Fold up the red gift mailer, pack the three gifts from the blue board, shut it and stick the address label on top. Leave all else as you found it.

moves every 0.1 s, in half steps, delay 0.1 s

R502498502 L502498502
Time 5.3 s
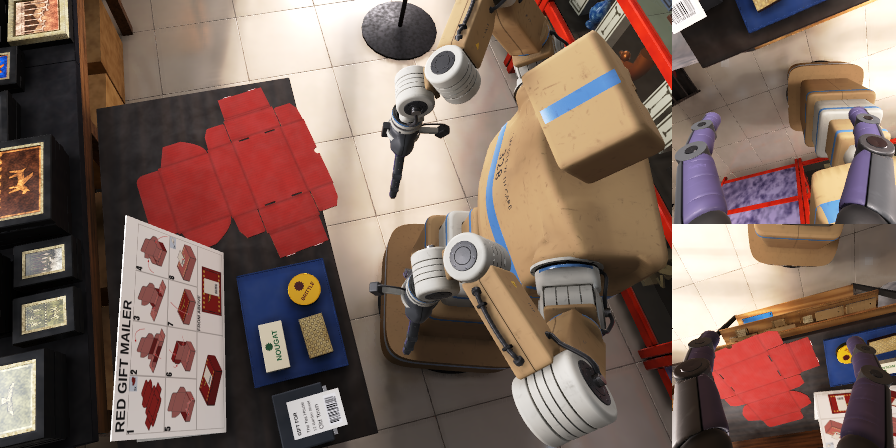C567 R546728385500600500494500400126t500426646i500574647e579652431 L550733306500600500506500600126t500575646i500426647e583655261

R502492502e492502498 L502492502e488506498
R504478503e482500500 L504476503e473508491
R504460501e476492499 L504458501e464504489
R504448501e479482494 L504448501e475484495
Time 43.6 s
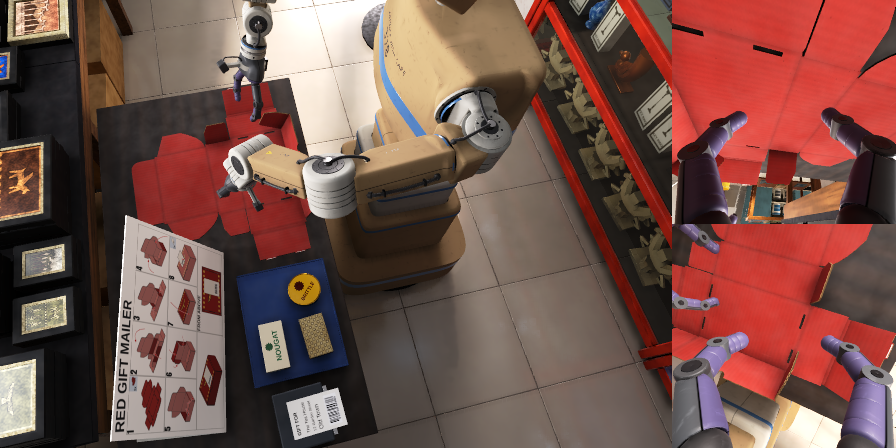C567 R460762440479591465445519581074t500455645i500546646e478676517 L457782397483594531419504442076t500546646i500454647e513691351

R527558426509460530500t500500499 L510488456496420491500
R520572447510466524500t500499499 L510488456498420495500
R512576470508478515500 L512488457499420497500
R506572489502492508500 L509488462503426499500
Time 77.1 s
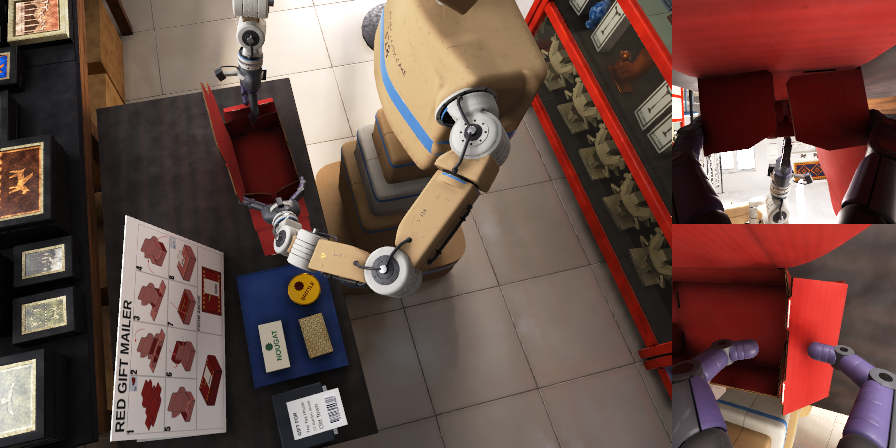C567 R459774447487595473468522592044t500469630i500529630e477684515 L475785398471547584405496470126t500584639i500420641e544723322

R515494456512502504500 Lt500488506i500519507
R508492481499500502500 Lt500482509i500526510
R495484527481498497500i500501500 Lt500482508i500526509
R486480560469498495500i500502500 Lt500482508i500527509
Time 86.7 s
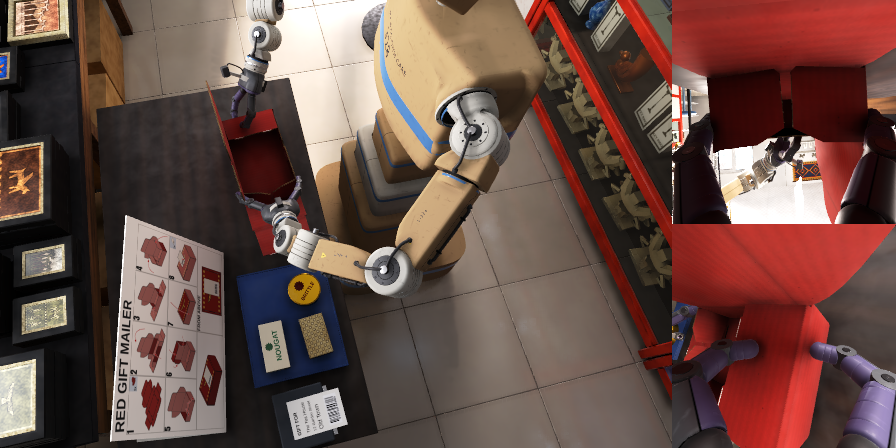C567 R451779440466567434456550574046t500469630i500531631e484709539 L475784398471547583405497469126t500584641i500426646e544724322

R499514493535514515500
R498516495534512516500
R497516494534512516500
R496518495533514515500 Lt500480508i500525506
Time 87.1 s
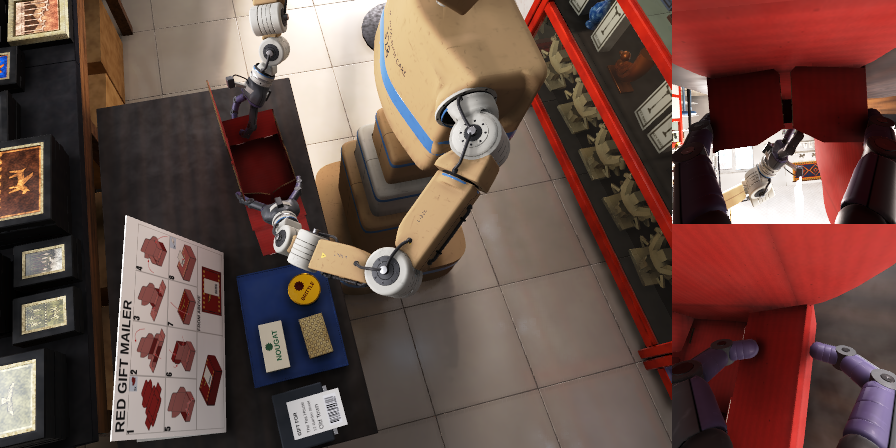C567 R450782439453576455459527587046t500468630i500531631e479706526 L475784398471547583405497469126t500584641i500426646e544724322

R497516496530514516500
R499516497526512514500
R501514498523510512500
R502510501
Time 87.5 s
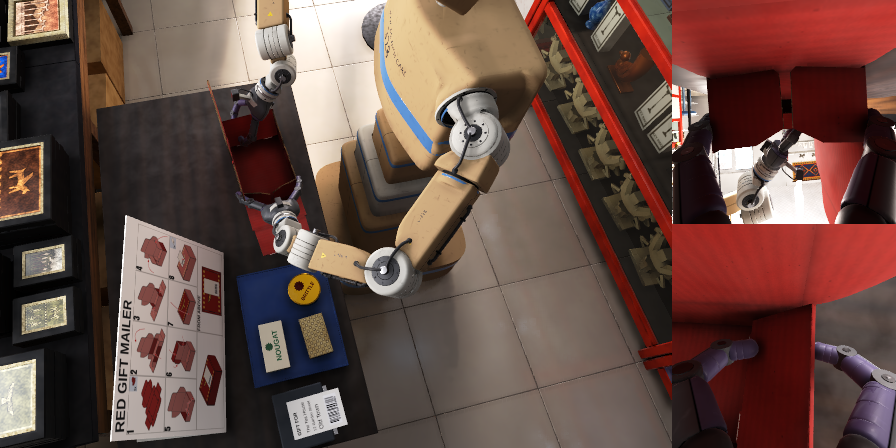C567 R449785439442577474464505593047t500468630i500532630e478707508 L475784398471547583405497469126t500584641i500425645e544724322

hold
R501502503i500498500
hold
R501502503502500501500t500500499i500497500
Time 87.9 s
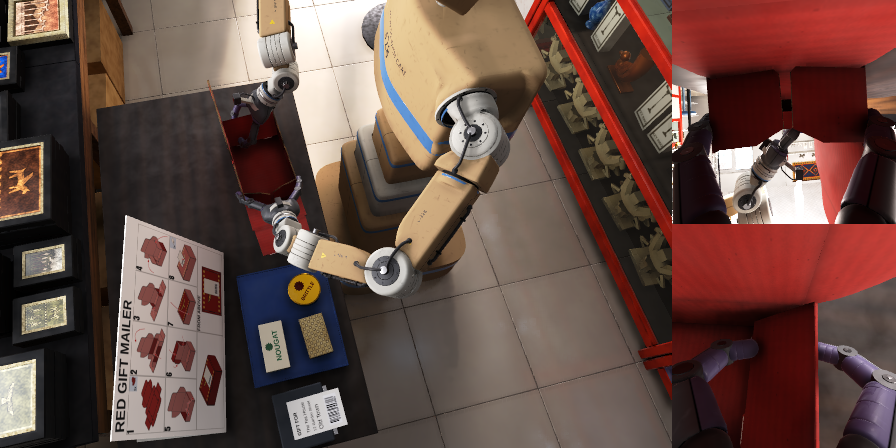C567 R449786439440577477466501594047t500468630i500532631e478708503 L475784398471547583405497469126t500584641i500425645e544724322

R498504504
R494508503499502502500t500501500
R493510505499502502500t500501501i500497500
R493510505499502502500 Lt500479509i500524507
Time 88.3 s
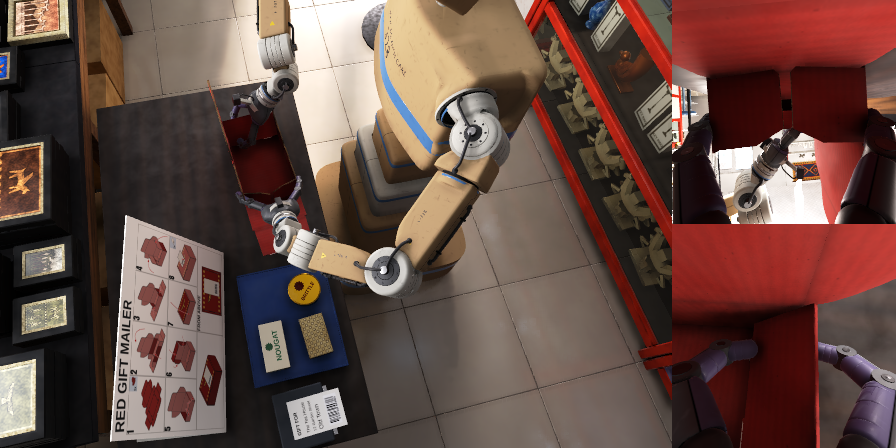C567 R448787439439576478466500594047t500468630i500531631e478708503 L475784398471547583405497469126t500584641i500425645e544724322

R491510504499502502500
R491510504498502504500t500501501
R494508506
R495504509t500501501
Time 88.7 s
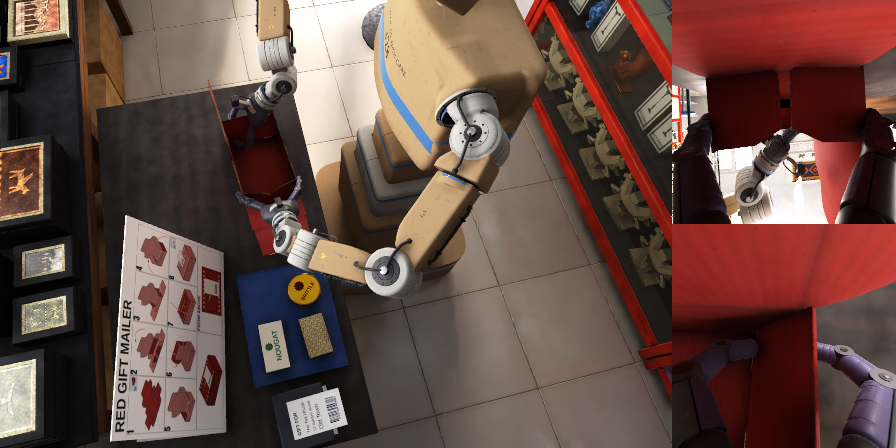C567 R446789439437574478467500594045t500468631i500529631e479709503 L475784398470547583405496468126t500583642i500424645e544724322

R495502509t500501501i500501500 L505502503
R496502507i500502500
R496502507
R496502507t500502501
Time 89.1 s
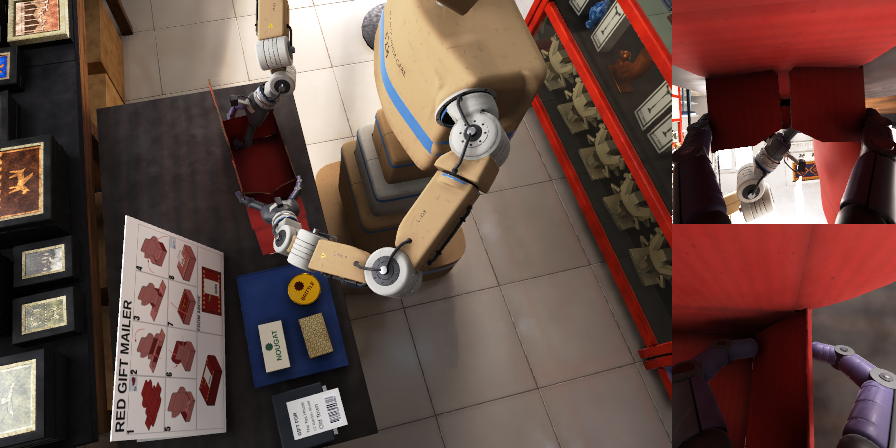C567 R445789440437574478467501594046t500468631i500530631e479709504 L475784398470547583405496468126t500583642i500424645e544724322

R496500507
R496500507
R494502506
R494502506t500502499
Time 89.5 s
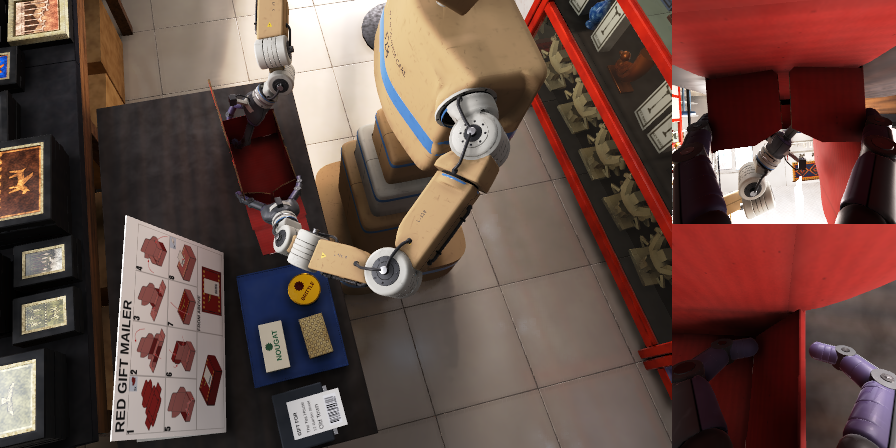C567 R444790441437574478467500594047t500468633i500531631e478709505 L475784398470547583405496468126t500583642i500424645e544724322

hold
hold
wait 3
Rt500501500
R504498502t500498504i500503503
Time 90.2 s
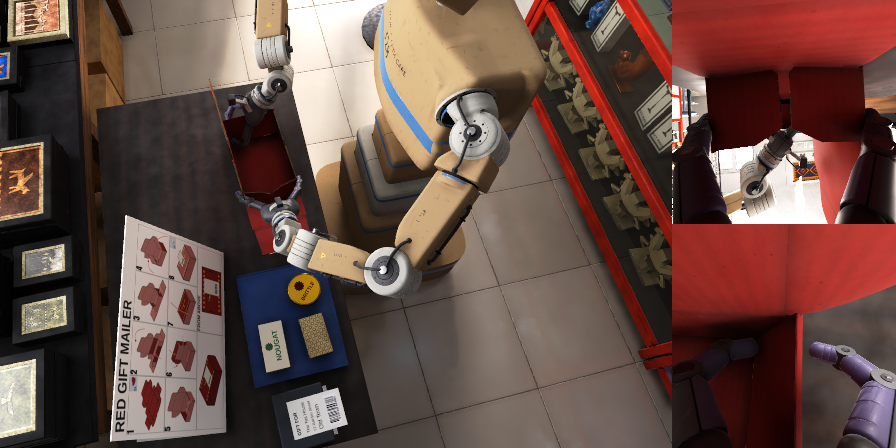C567 R444791441437574478467500594046t500468632i500531631e478709506 L475784398471547583405496469126t500583642i500424645e543724322

R507494499t500497504
R512488495
R515486492i500501501
R515486492t500500499
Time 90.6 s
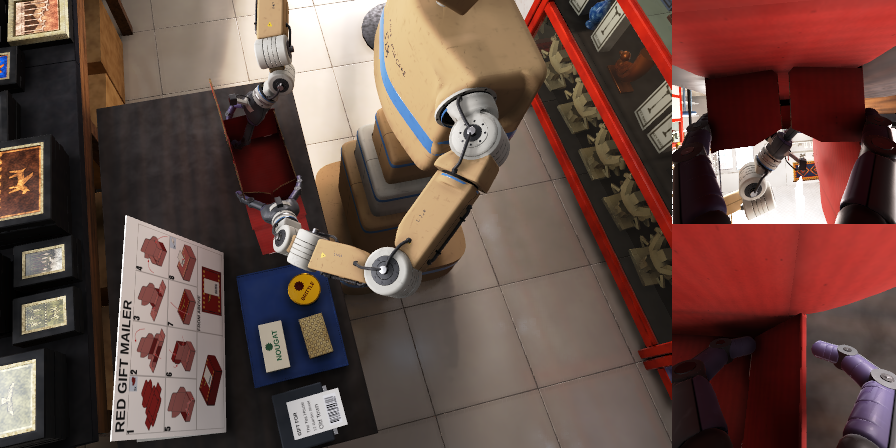C567 R445789441437574478467501595052t500465636i500534633e478709505 L475784398471547584405496469126t500582642i500423645e543724322

hold
Rt500500498
hold
Rt500500499
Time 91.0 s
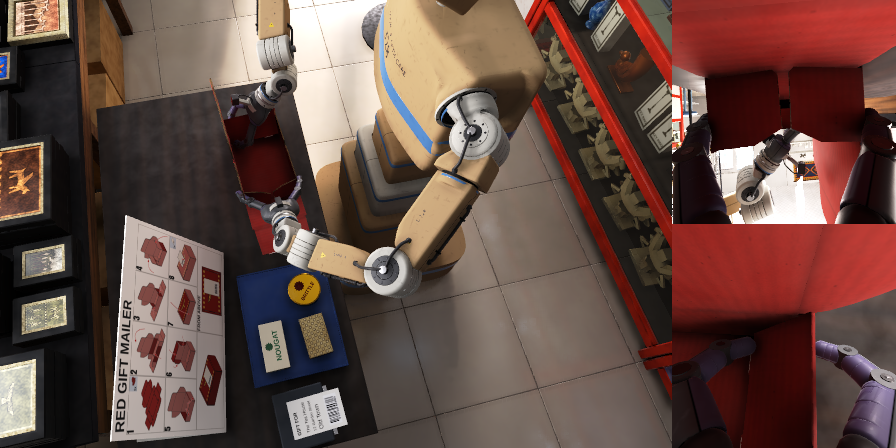C567 R446788440437574478467500594052t500465634i500534634e479709504 L475784398471547584405496469126t500582642i500423645e543724322

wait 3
R503498504
hold
hold
Ri500499499
R501498503i500495497
R498500504
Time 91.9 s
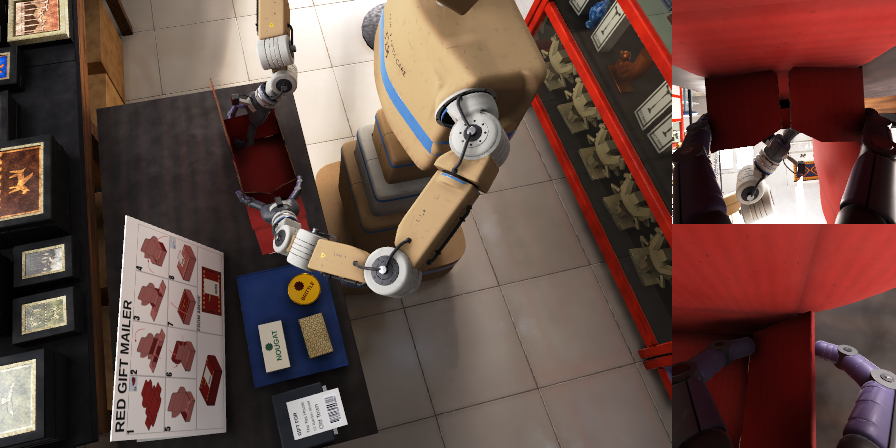C567 R446788440437574478467500594052t500465634i500534633e479709504 L475784398471547584405496469126t500582642i500423645e543724322

R497500505i500496498
R497500505i500497499
R497500505i500495500
R495502504i500495500
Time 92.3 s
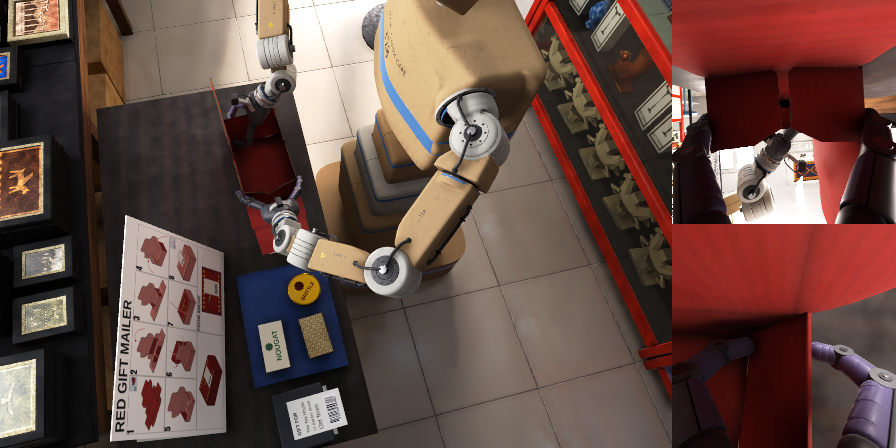C567 R446789441437574478467500594048t500464634i500529631e479709505 L475784398471547584405496469126t500582642i500423645e543724322

R497502505i500495500
R497502505i500495500
R497502505i500495500
R497500505i500495500
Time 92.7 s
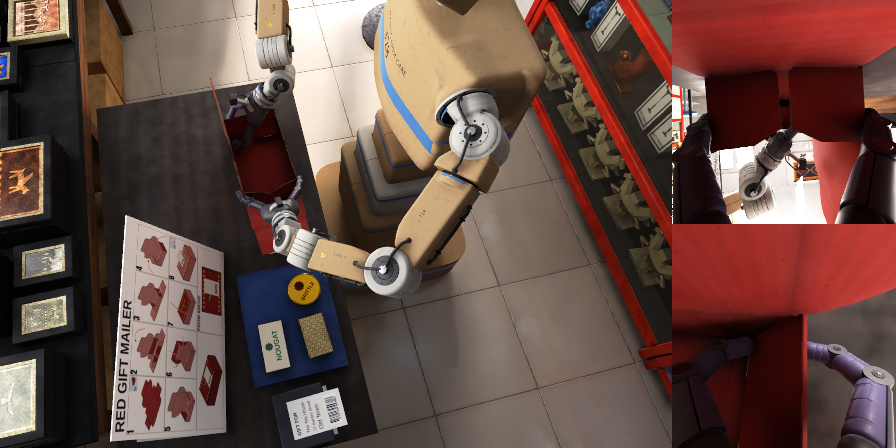C567 R445790441437574478467500594043t500463634i500523631e478709505 L475784398471547584405496469126t500582642i500423645e543724322

R497500505i500495500
R495500504i500495500
R497500505i500495500
Rt500507497i500496498
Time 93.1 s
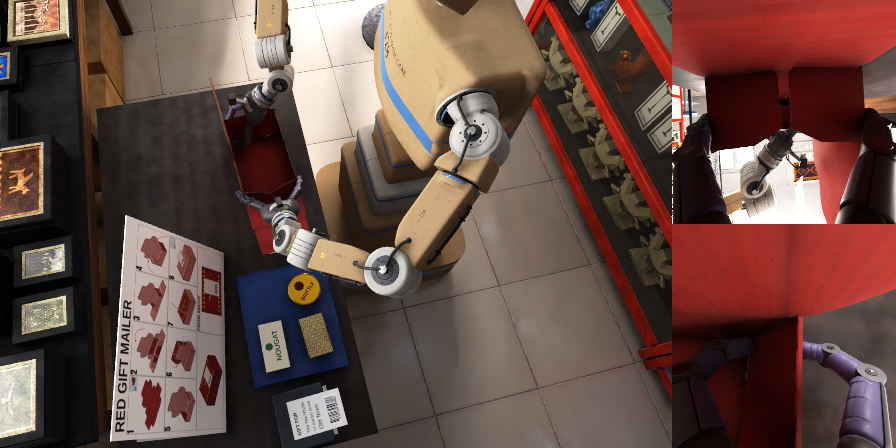C567 R444790442437574478467500594038t500463634i500518631e478709506 L475784398471547584405496469126t500582642i500423645e543724322

Rt500514494i500488493
Rt500521491i500481488
R502498501
Rt500509497i500484490
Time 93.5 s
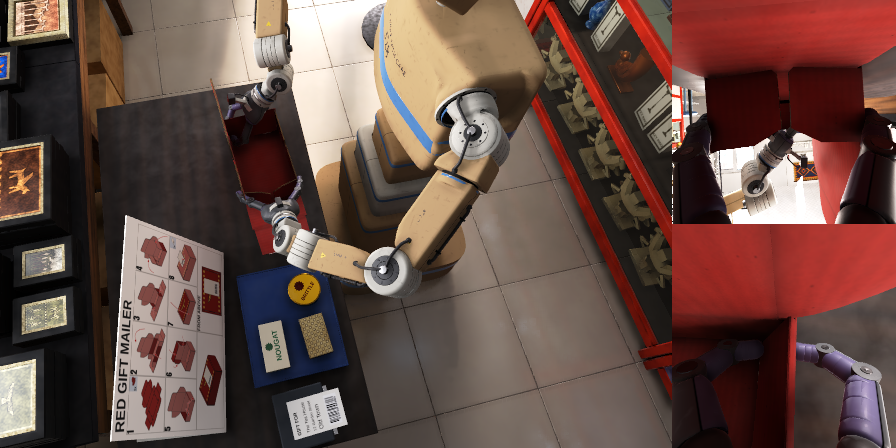C567 R443791442437574478467500595019t500476629i500512628e478709506 L475784398471547584405496469126t500582642i500423645e543724322

Ri500483489 Lt500481507i500528507
hold
Rt500509497i500482491
R509492496t500503499i500494497
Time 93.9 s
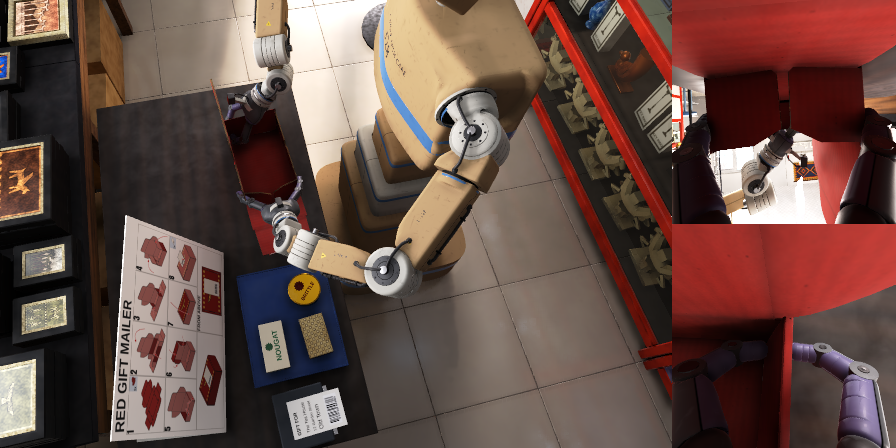C567 R443791442437574478467500595017t500477629i500511628e478709507 L475784398471547583405496469126t500582642i500423644e544724322

R514488496t500499500i500502500
R515484497t500497500i500503499
R515484497
hold
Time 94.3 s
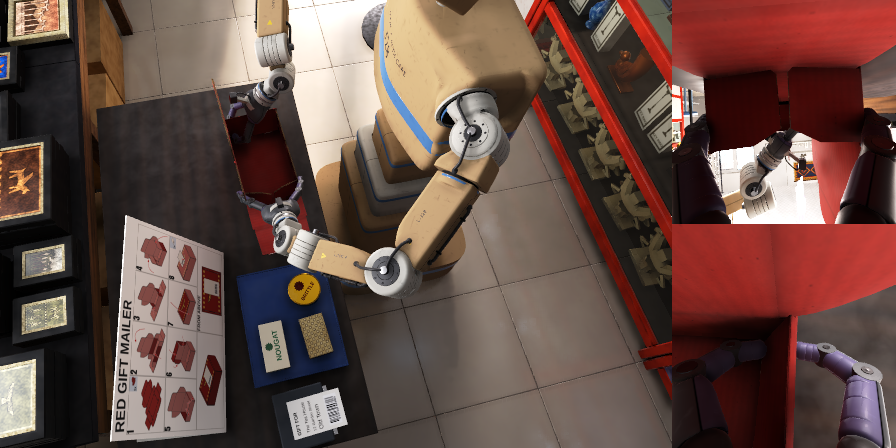C567 R445789442437574478467500594023t500476629i500515630e478709506 L475784398471547584405496469126t500581642i500423644e544723322

hold
hold
Rt500500499i500496497
Rt500508500i500500501
R502498501t500503500
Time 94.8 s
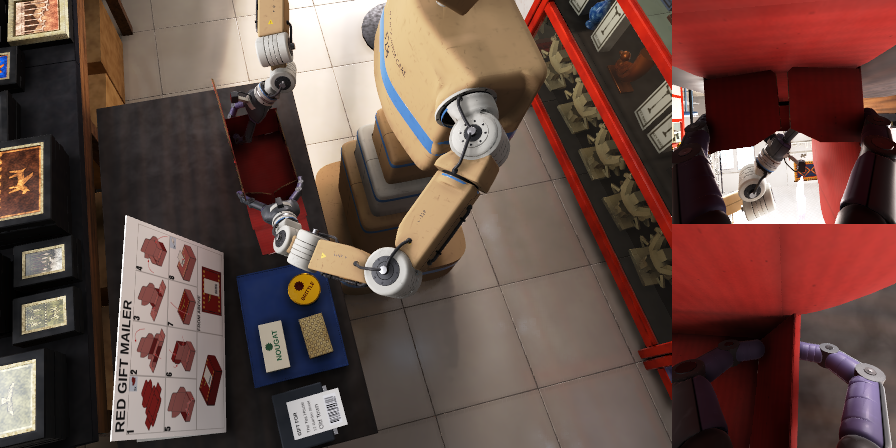C567 R446788442437574478467500594026t500474629i500517630e478709506 L475784398471547584405496469126t500581642i500423644e544723322

R499500502t500508498i500491496
R496502503t500511495i500480488
R496502503t500513494i500478486 Lt500483506i500529508
R500502500
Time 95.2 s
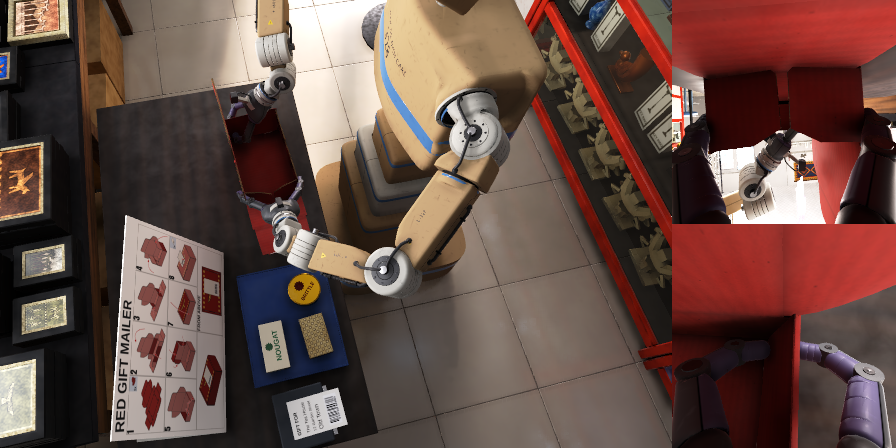C567 R445789442437574478467500595018t500481629i500515629e478709506 L475784398471547584405496469126t500581642i500423644e543724322

R498500499t500511494i500479486
R498500499
R498500499t500514493i500477485
R498502499
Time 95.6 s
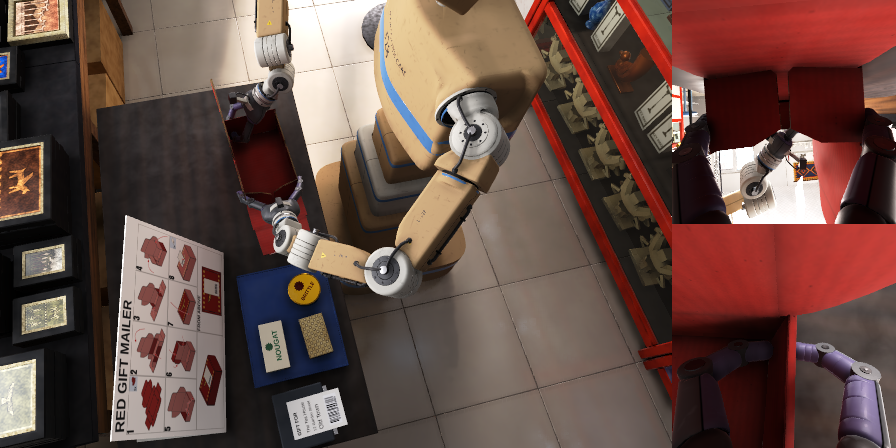C567 R444790442437574478467500594014t500483628i500513629e478709506 L475784398471547584405496469126t500581642i500423644e544724322

R498502499t500514493i500477486
hold
hold
hold
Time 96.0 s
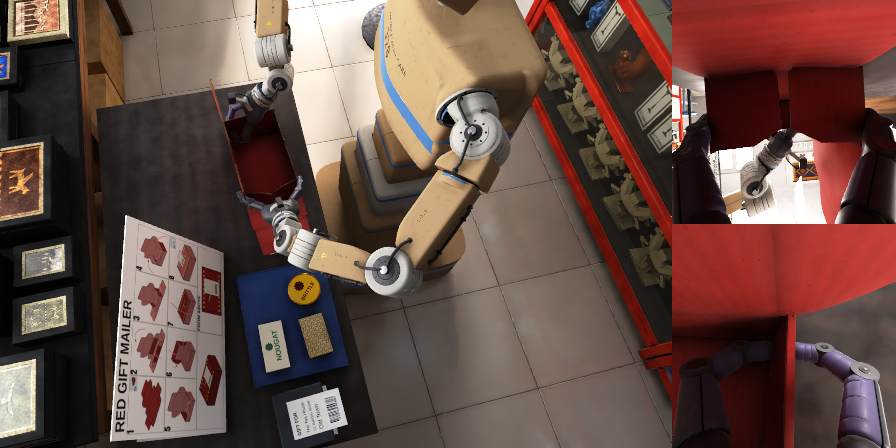C567 R444790442437574478467501594012t500484629i500513629e478709506 L475784398471547583405496469126t500581642i500423645e544724322

R500504500
hold
hold
R504498502t500510495i500482490
R508494502t500503498i500493497
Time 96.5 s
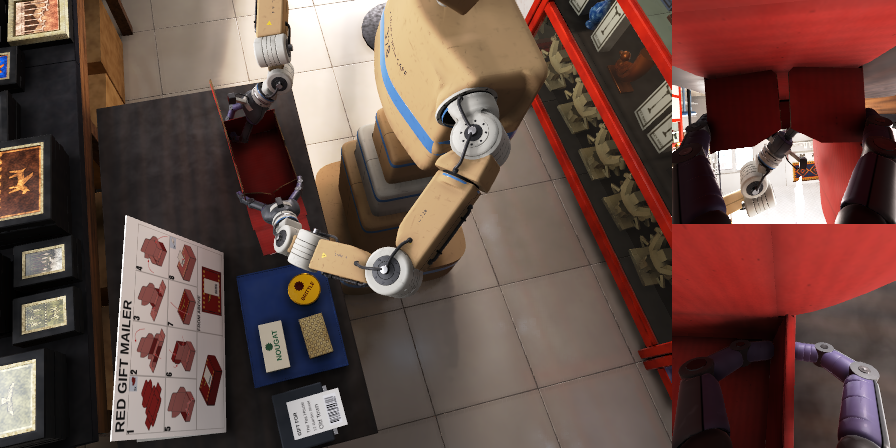C567 R444790442437574478467501594012t500484629i500512629e478709506 L475784398471547583405496469126t500581642i500423644e544724322

R512490502t500499500i500501500
R512486502t500498499i500502499
R510488503i500501499
Li500530508
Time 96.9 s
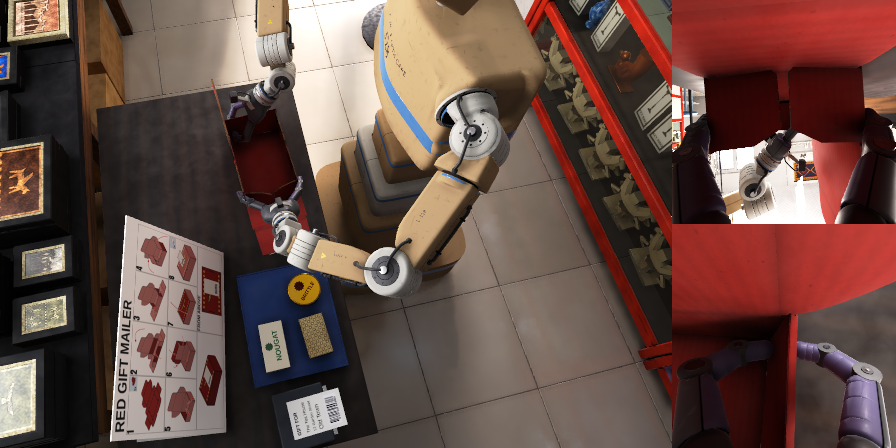C567 R445789442437574478467501594017t500482629i500515630e478709507 L475784398471547584405496469126t500581642i500423644e544724322

hold
hold
R499500502t500507499i500492497
Rt500512495i500484491
R497502501t500516492i500477485
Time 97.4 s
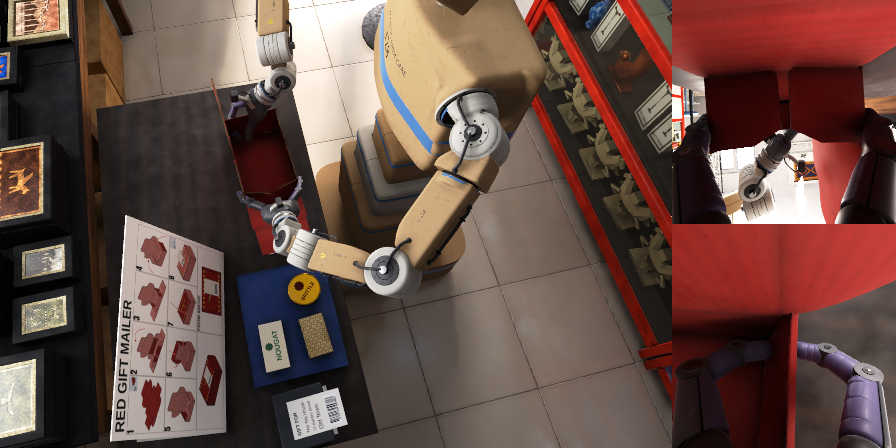C567 R446789442437574478467500594017t500482629i500515630e478709507 L475784398471547584405496470126t500581642i500423644e543723322

hold
R498502499t500514492i500478486
R498502499t500514492
R498504499
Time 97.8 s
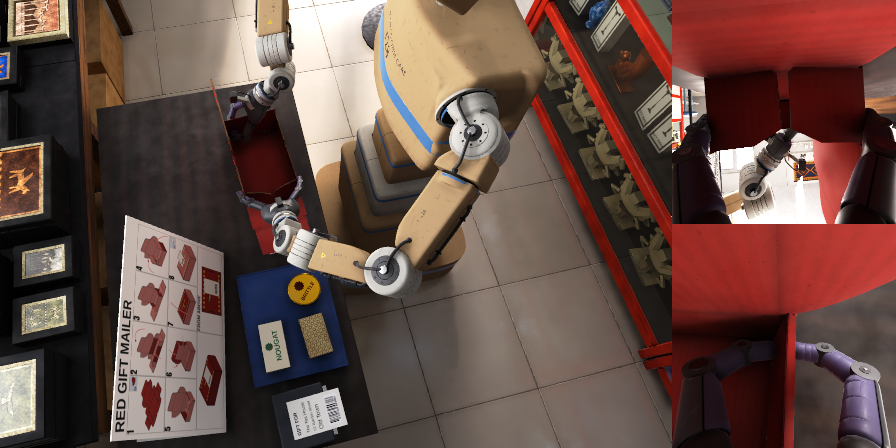C567 R445789442437574478467500594011t500486629i500513629e478709507 L475784398471547584405496469126t500581642i500423645e543724322

R497504501
R496506500
R496508500
hold
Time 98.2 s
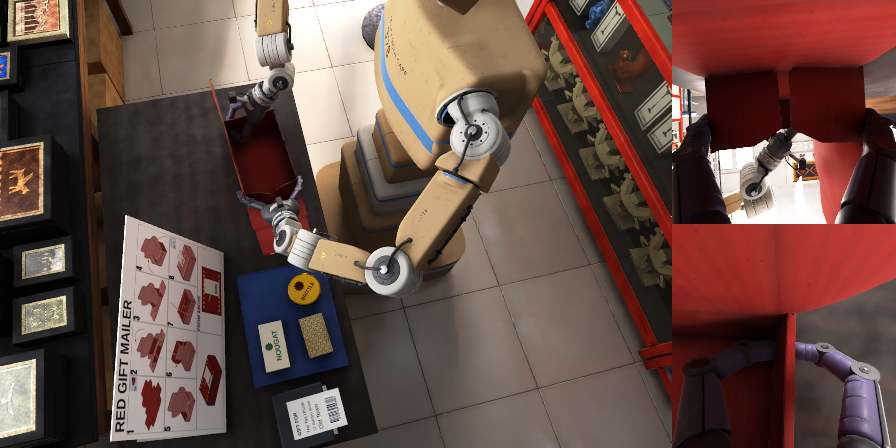C567 R444789442437574478467501594010t500487628i500513629e478709506 L475784398471547583405496469126t500582642i500424645e543724322

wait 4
Lt500492504i500514505
Lt500501500i500500501
Lt500502499i500498499
Lt500503498i500497498
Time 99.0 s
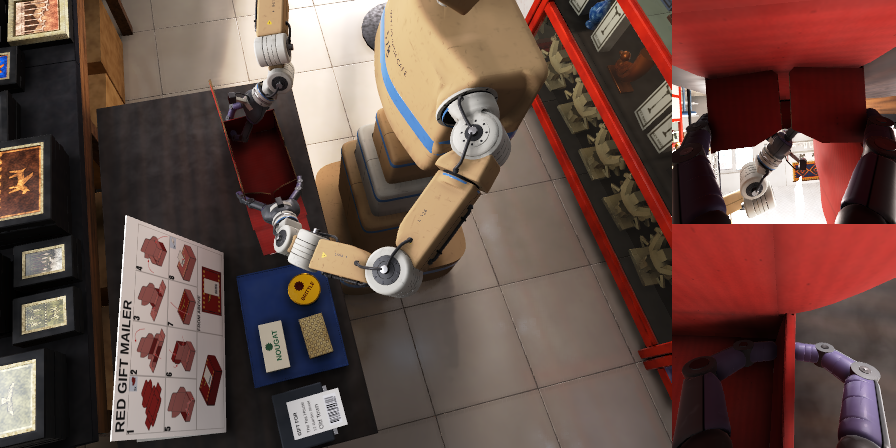C567 R444790442437574478467501594009t500487628i500513628e478709506 L475784398471547583405496469126t500583641i500423645e543724322

Lt500508494i500490493
Lt500520482i500474482
Lt500516485i500478485
Lt500509491i500486490
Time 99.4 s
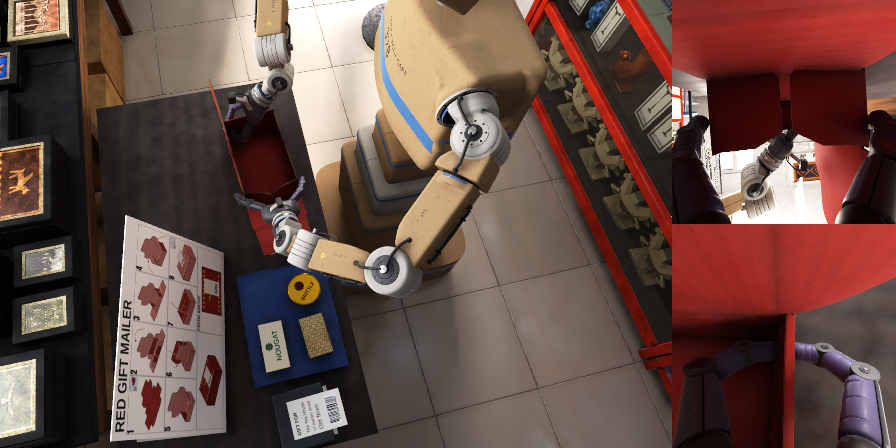C567 R444790442437574478467501594009t500487628i500513628e478709506 L475785398471547584405497469126t500593634i500412638e543724322

Ri500479488 Lt500502498i500496497
hold
Lt500502499
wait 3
L508496486
L520492459
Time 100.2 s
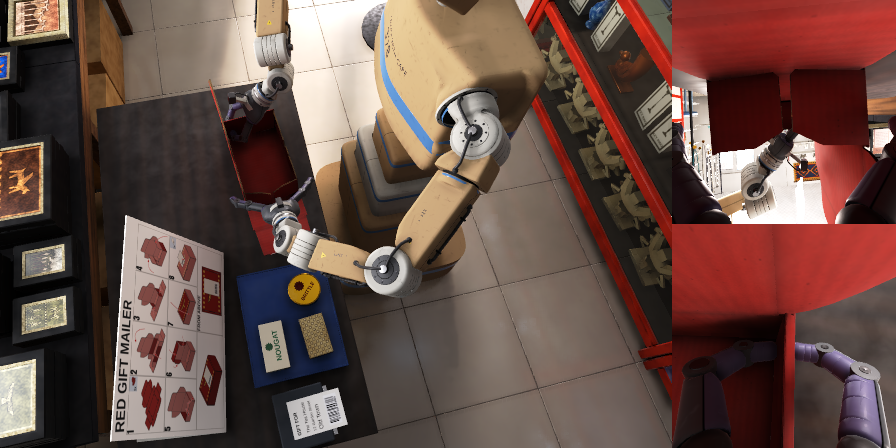C567 R444790442437574478467500594009t500487628i500513628e478709506 L475785398471547584405497469126t500602626i500398629e543724322

L538488450
L557486470
L572486493
L578486508
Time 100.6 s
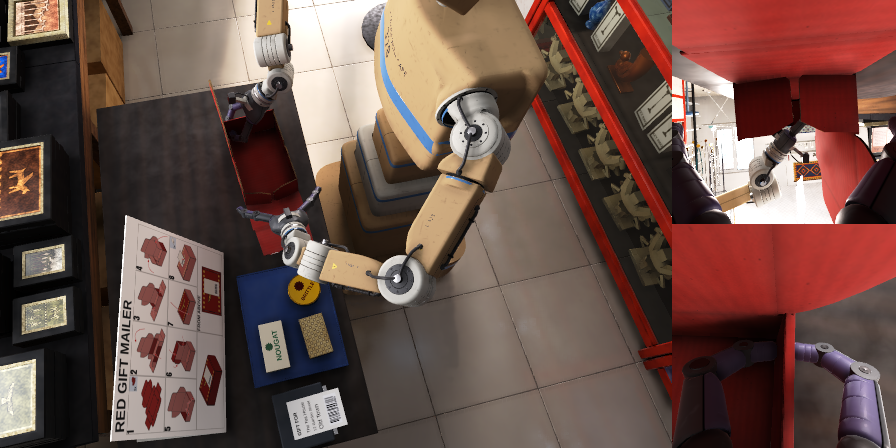C567 R444790442437574478467500594009t500487628i500513628e478709506 L482783390471547583405496469126t500602626i500398629e551721316

L561488510
L530492507
hold
hold
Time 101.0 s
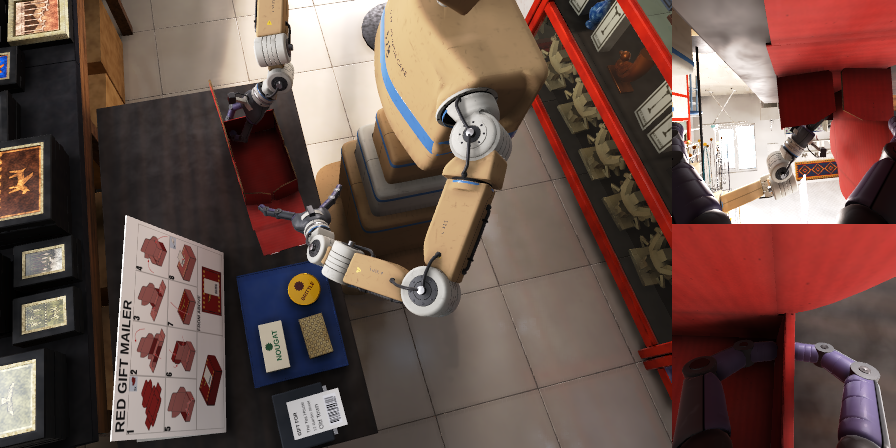C567 R444790442437574478467500594009t500487628i500513628e478709506 L494781391471547583405496469126t500602626i500398629e560719311

hold
hold
hold
L499500502
hold
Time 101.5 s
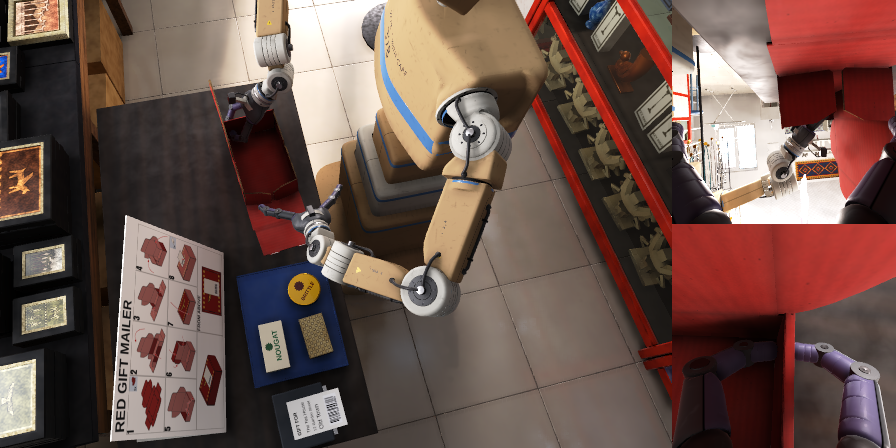C567 R444790442437574478467500594009t500487628i500512628e478709506 L494781391471547584405497469126t500602626i500398629e559720312

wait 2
Rt500512492i500480489 Lt500499501i500501501
Lt500493507i500507506
Lt500483514i500518513
Lt500477517i500524516
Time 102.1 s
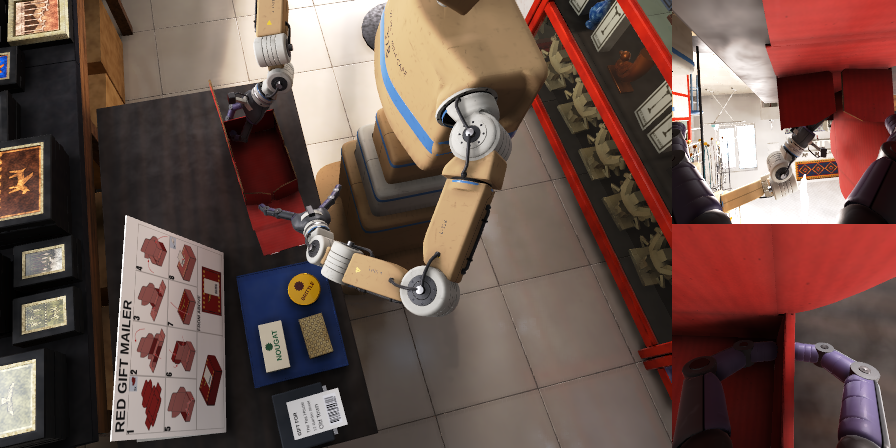C567 R444790442437574478467500594009t500487628i500513628e478709506 L494782391471547584405497469126t500598630i500401632e559720312

Lt500480513i500522513
hold
hold
hold
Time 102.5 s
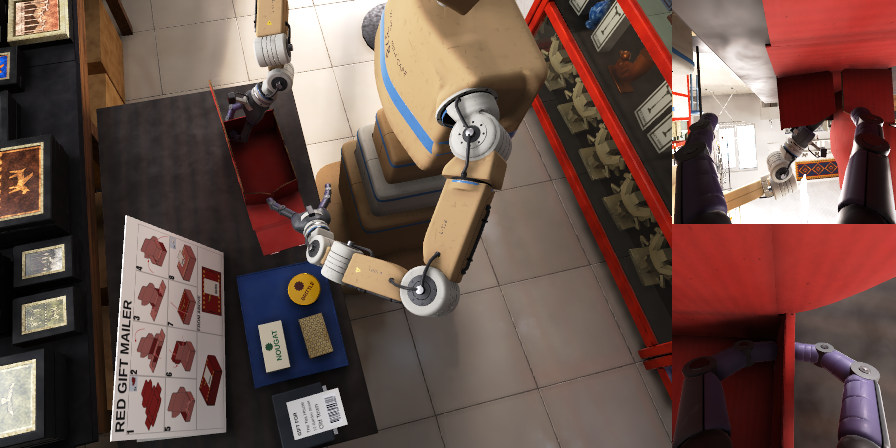C567 R444790442437574478467500594009t500487628i500513628e478709506 L494782391471547584405497469126t500576646i500424646e559720312

hold
L502478496479508514500t500488500i500512500
L504456493459514526500i500512500
L505446491449518531500t500489499i500511499
L505448491447522530500t500493499i500510499
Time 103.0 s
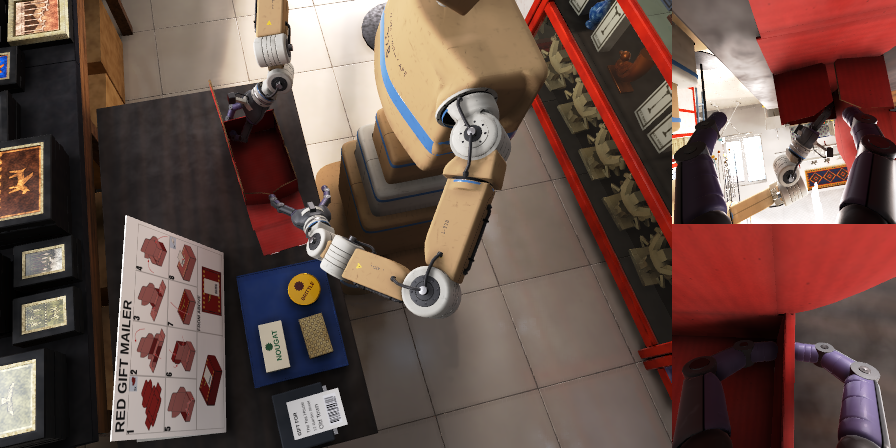C567 R444790442437574478467500594009t500487628i500513628e478709506 L494778390471555578404484475114t500565647i500435647e559715310

L502448492446526528500t500494500i500511500
L502450496445528525500t500494500i500512500
L496452507445534525500t500494500i500512500
L490454519445540525500t500493500i500512496
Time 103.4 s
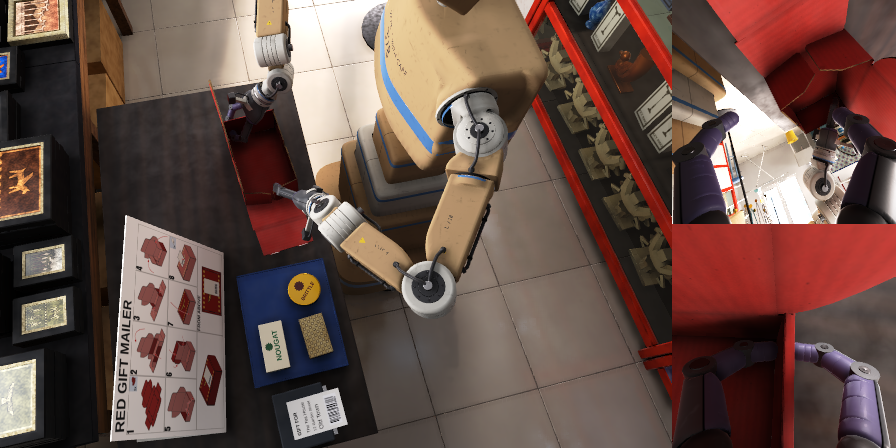C567 R444790442437574478467500595008t500487628i500512628e478709506 L494769388469575558408460502093t500557646i500447647e555706309

L483468532455540521500t500493500i500512491
L477482542464538517500t500492500i500514485
R502506501 L476494548475534512500t500492498
L478500549482530508500t500492494i500503493
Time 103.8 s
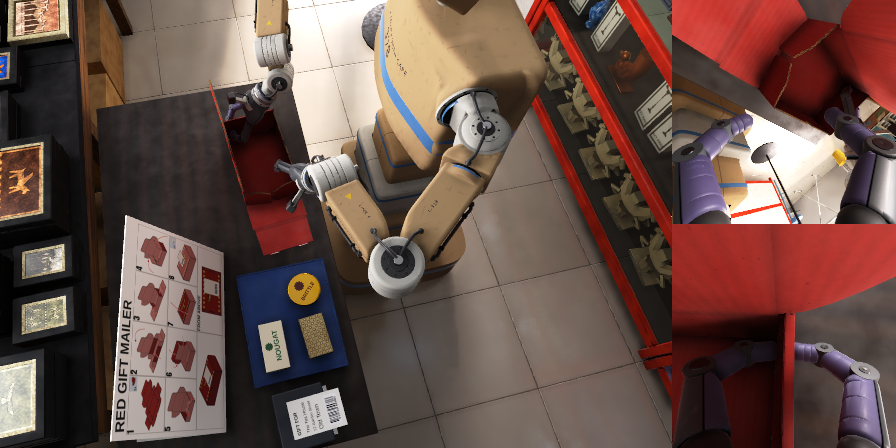C567 R444790442437574478467500594008t500487627i500512628e478709506 L491762392469586540421453540068t500548646i500464638e538698317

L476502548486528508500t500492491i500501497
L476500548486528509500t500490488e451490553
L476500548486528509500t500491493i500502499e455488553
L478500549486530509500t500495501i500508498e458486552
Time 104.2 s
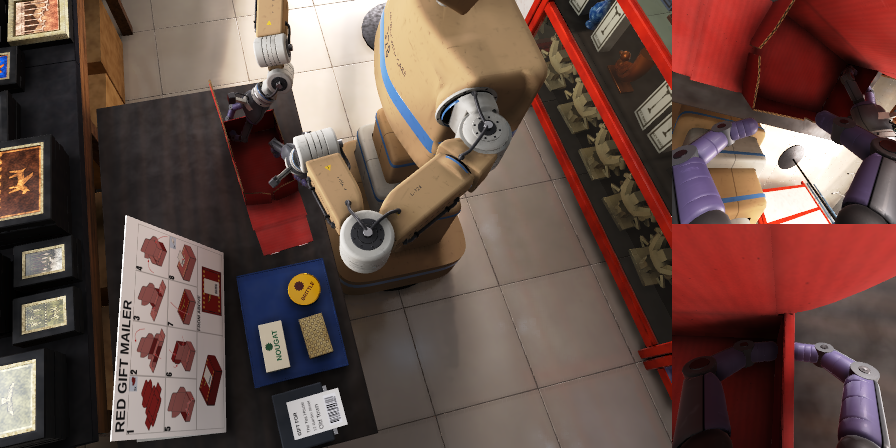C567 R444790442437574478467500595008t500487627i500512628e478709506 L486763402472589537435454561052t500537637i500468631e526696328

L479502548488530509500t500501501i500501500
L477502547488528509500t500500495i500499500
Rt500512492i500481490 L476500548489528508500t500499495
L477506547487528507500
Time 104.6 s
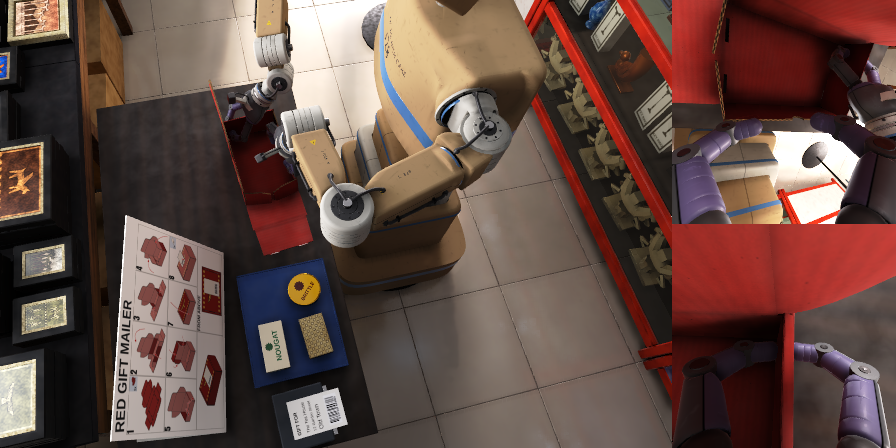C567 R444790442437574478467501595008t500488627i500512628e478709506 L481764412474590534452457577045t500533634i500471630e518693339

L481516540489526508500t500499499
L487528532492522507500
L496540520495512504500
L501546510
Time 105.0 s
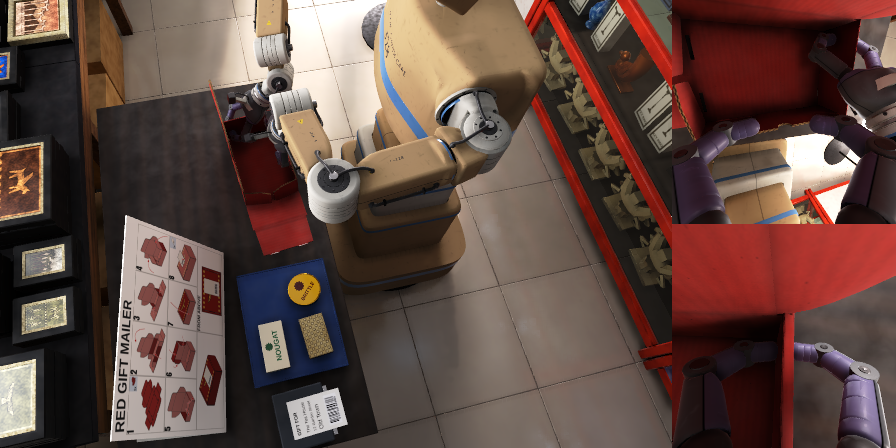C567 R444790442437574478467501595008t500488627i500512628e478709506 L476768420476592531470462587045t500532631i500470630e513693350

L505550503500500500500
L508548502
L514548503
L519546506
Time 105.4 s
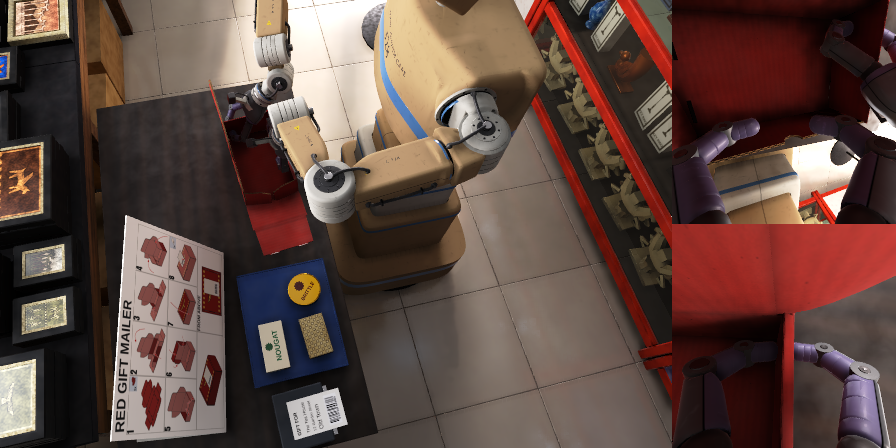C567 R444790442437574478467501595008t500488627i500512628e478709506 L477778422477592531471463588045t500531630i500470630e513700352

L518544505
L510542503
L504542500
L503536499
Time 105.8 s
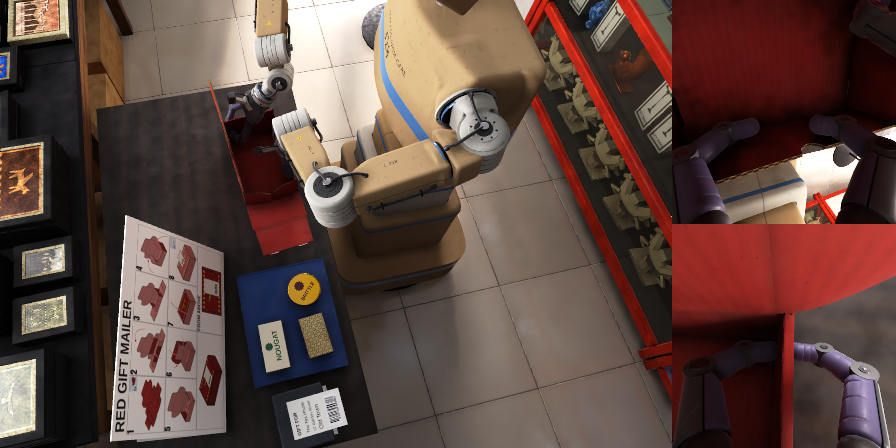C567 R444790442437574478467501595008t500488627i500512628e478709506 L480788423477592531471463588045t500531630i500470630e514707353

L503524499
Li500499501
hold
hold
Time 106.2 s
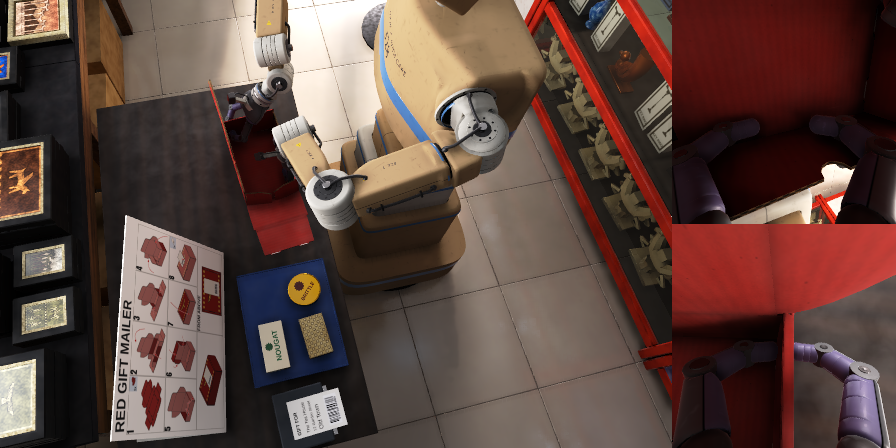C567 R444790442437574478467501594008t500488627i500512628e478709506 L480793422477592531471463588045t500531630i500470630e514710353

R502508501501502510500t500509494i500486495
R502512501501502519500t500507496i500490498
R502516501501502514500t500505497i500492499
R503520504t500504498i500494499 Li500498502
